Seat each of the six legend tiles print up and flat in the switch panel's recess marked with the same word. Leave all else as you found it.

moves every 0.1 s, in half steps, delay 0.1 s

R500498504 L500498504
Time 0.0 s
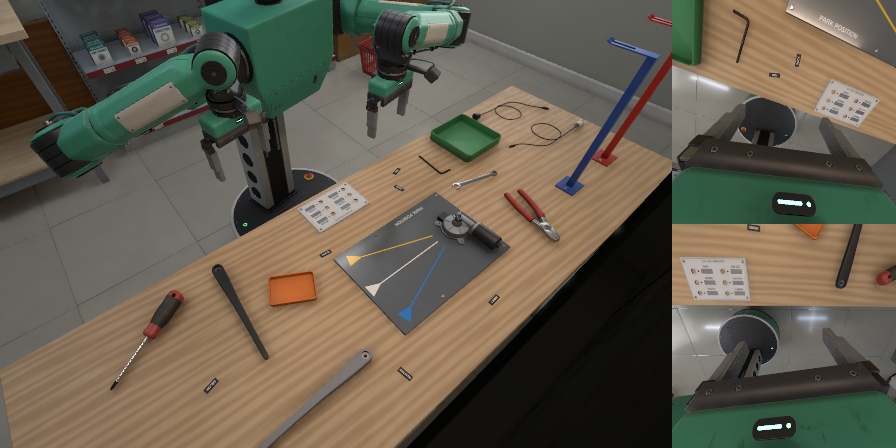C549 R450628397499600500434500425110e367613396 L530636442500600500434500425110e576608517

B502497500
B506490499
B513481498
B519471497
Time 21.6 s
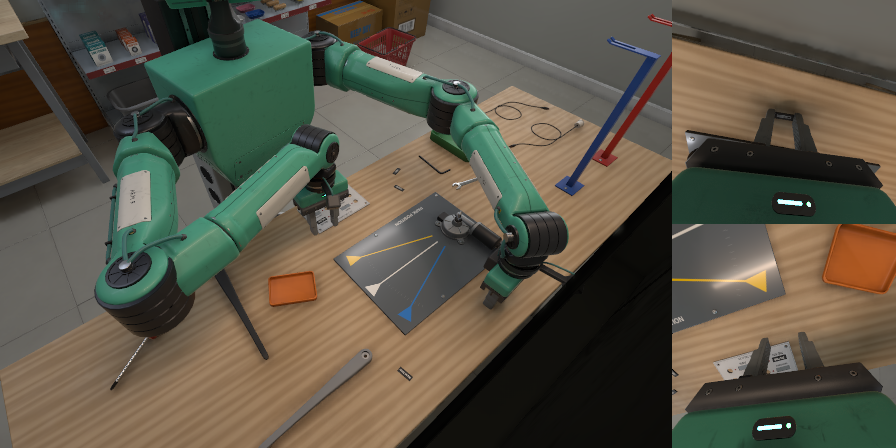C549 R493663380503600492411499454042e433611314 L580675343500600500425500434027e563618434

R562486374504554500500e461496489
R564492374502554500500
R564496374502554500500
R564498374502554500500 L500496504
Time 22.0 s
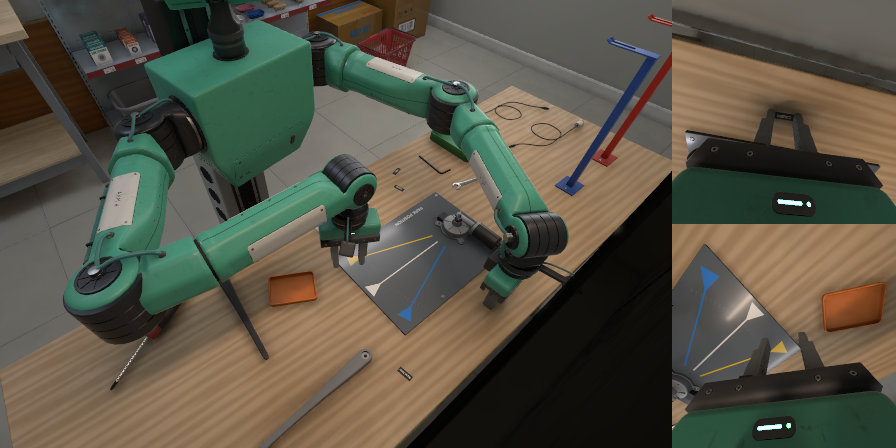C549 R506660352499600494400499493042e425610311 L580675342500600500425500434027e563618434

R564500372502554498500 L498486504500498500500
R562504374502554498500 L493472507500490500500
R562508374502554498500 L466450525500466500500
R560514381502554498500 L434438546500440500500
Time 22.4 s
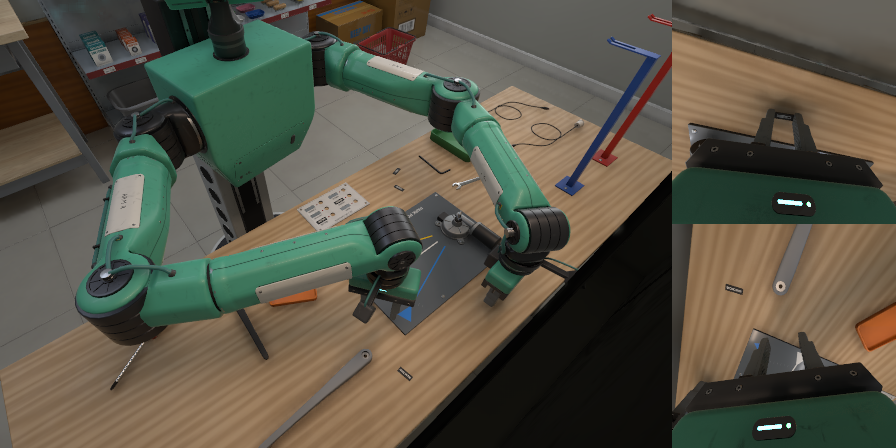C549 R519661324498600498406499533042e427612312 L579671343500600500430500429028e563617435

R549524410500548496500 L411448562500424500500
R533534439500540496500 L398470571500416502500
R519532464500528498500 L390482575500412502500e528482552
R509524487498516498500 L388488576500408502500
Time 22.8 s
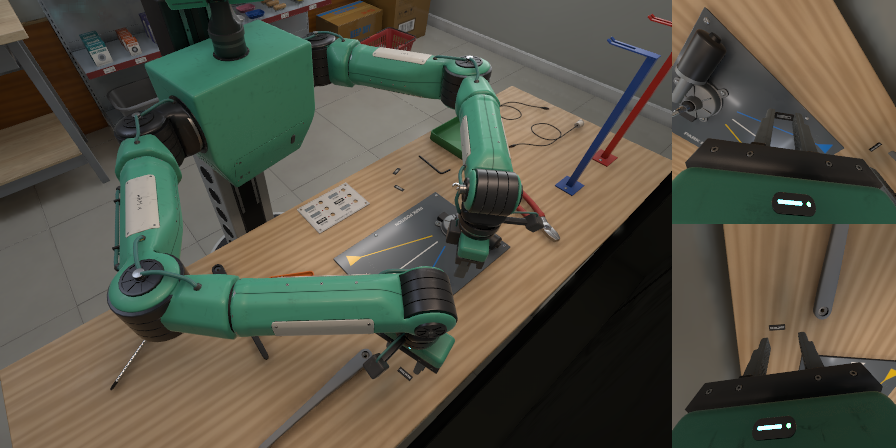C549 R528667306499600501422499562042e435615314 L559662356501600499479500402027e571611447

R504512500498508498500 L384492578500406502500
R500504502 L382496578500406502500
L380498580500404502500
L380498580502404502500e501478508
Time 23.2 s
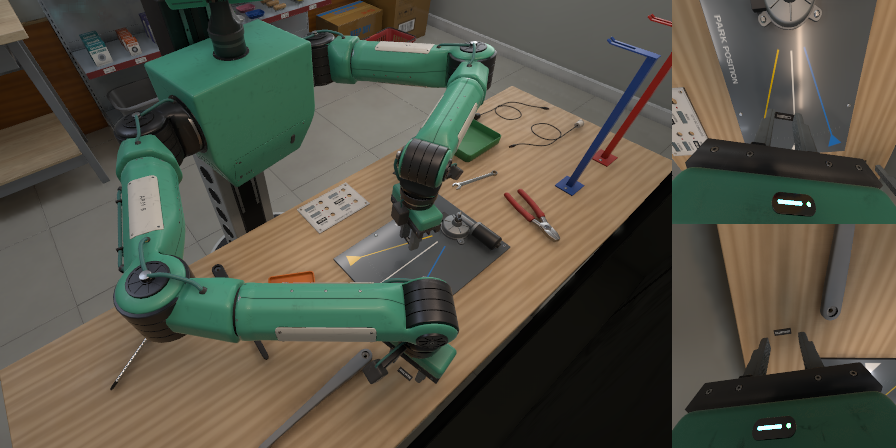C549 R529669305500600500425500566042e436617314 L535661372501600499547499412027e575607455

L380498580502404502500
R498498502 L382502578500404502500
L384504576500406502500e482460481
L386508576500408502500e474454472
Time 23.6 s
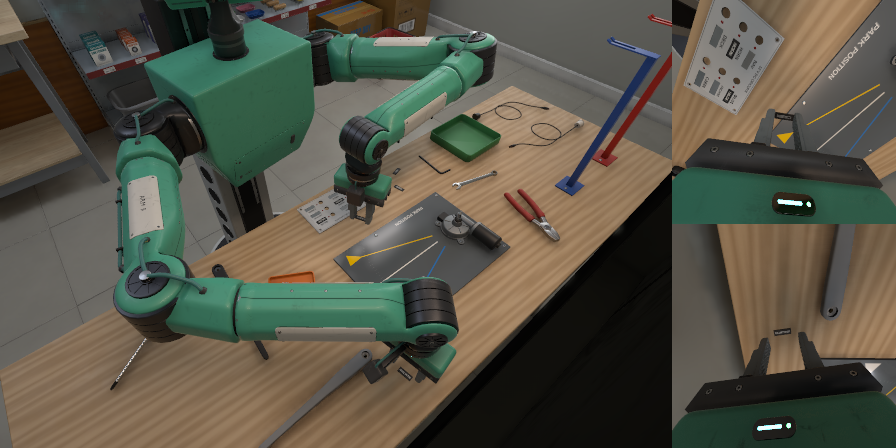C549 R529669305500600500425500566042e436617314 L510661389500600500593499464027e574602455

L386512576500408502500e469462462
L395522569500408502500
L416538555500410502500
L441546539502424502500
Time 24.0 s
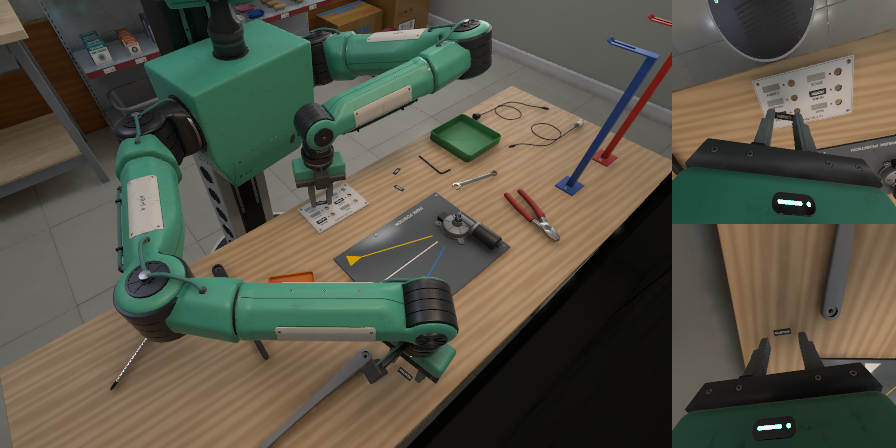C549 R529669305500600500425500566042e436617314 L487665404500600499595500531027e568593448

L470534521502452502500
L491518507500476500500
L498508504
hold
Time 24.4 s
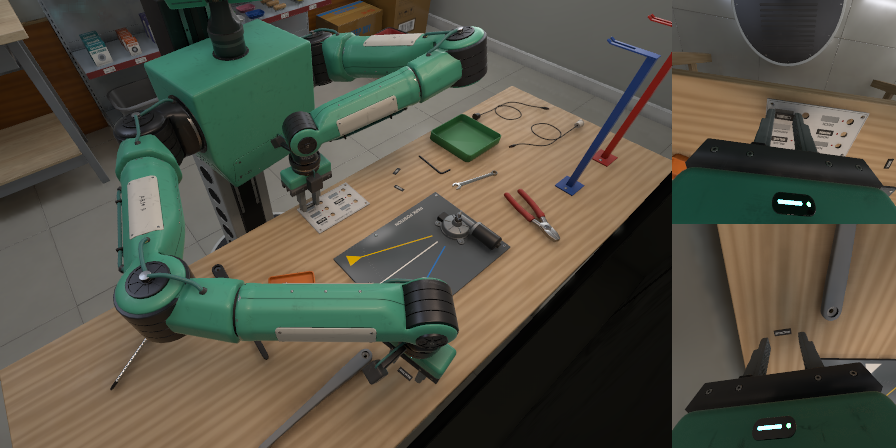C549 R529670305500600500425500566042e436617314 L481671407500600500580500560027e564593441

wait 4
L500498502
hold
hold
L500504502498496500500
L500510504
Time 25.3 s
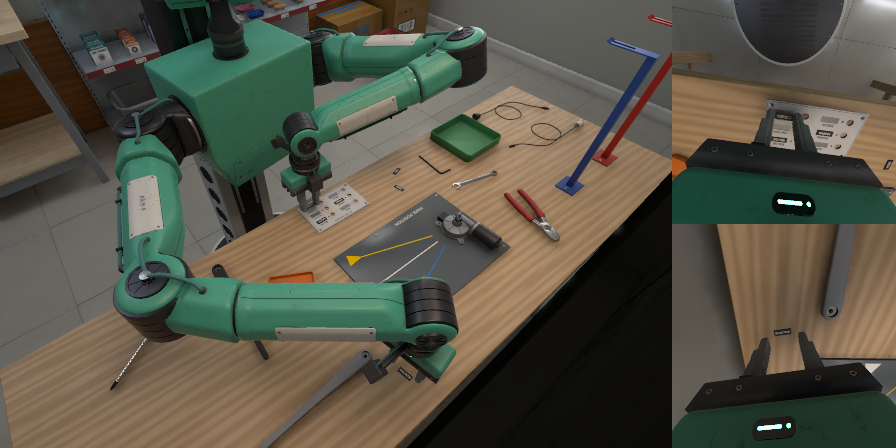C549 R529669305500600500425500566042e436617314 L481672407500600500580500560027e564593441

L500510504
L498504502500498500510
L498500502500498500507
hold
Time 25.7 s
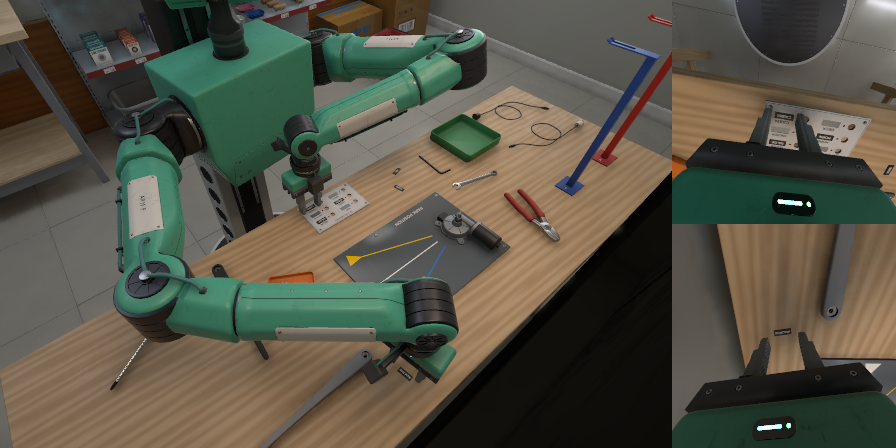C549 R529670305500600500425500566042e436617314 L481673407500600500579500562037e564594441

hold
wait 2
L496498500
L494498499500502502500
L494498497
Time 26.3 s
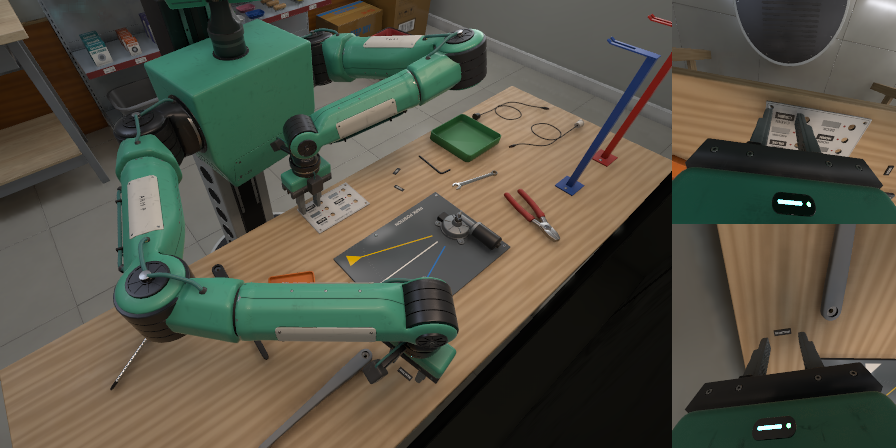C549 R529670305500600500425500566042e436617314 L481673407500600500579500561034e564594441

hold
hold
L501498508
L497494512504500502500
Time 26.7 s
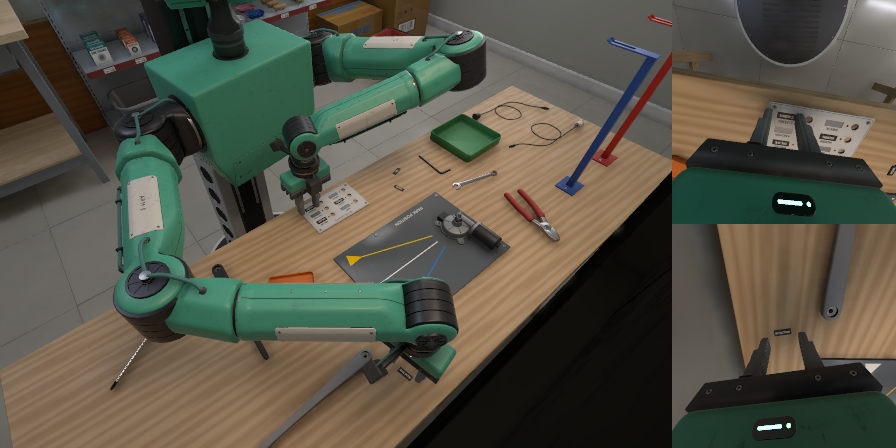C549 R529670305500600500425500566042e436617314 L481673407499600500579501561034e563595440

L489492513508500505500
L475496508511500509500
L466500503511500509500
L474502498
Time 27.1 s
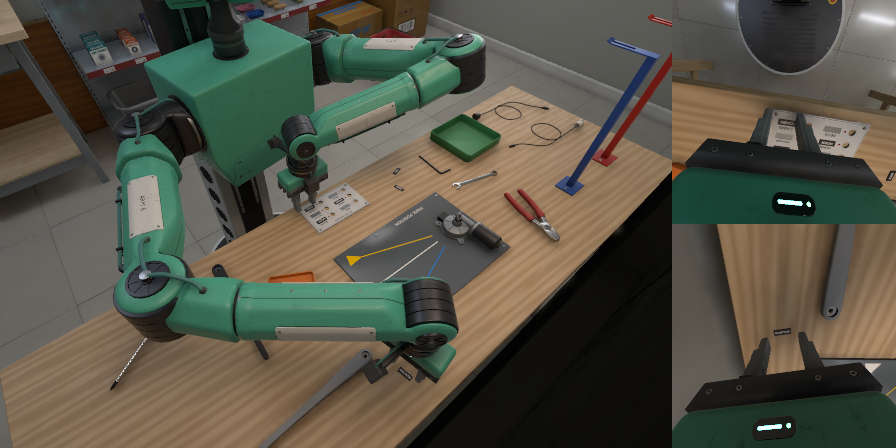C549 R529669305500600500425500566042e436617314 L477673408494600506579501561034e563596440

L488502495
L499500494
L504500496
L500498502
